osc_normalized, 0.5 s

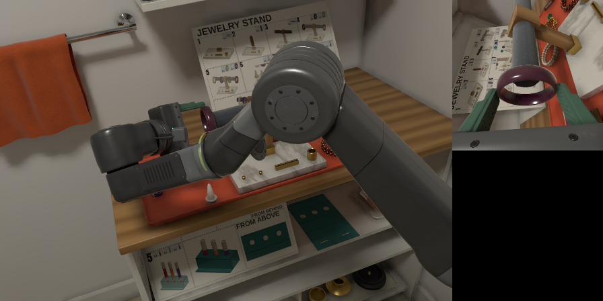R 389 522 151, 81 -52 -28, -45 -23 -86, 72. Base. Camera -316 320 569, 81 18 -56, 15 -98 -11

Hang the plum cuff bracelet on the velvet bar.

[0.164, -0.325, -0.008, 0.009, 0.000, 0.003, -0.16, 0.000, 0.000, 0.000]
